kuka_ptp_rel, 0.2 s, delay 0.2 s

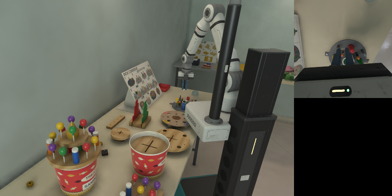R joints -12 29 122 0 28 29, 495 89 112, 1 0 -100, -30 -95 0, 13. Torso joints 501. Base. Camera -905 660 642, 90 -19 -39, -19 -98 4

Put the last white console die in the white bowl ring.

PTP_REL {A1 -1.92, A2 -0.42, A3 5.46, A4 -0.38, A5 -5.08, A6 7.73}
GRIP(0.0)
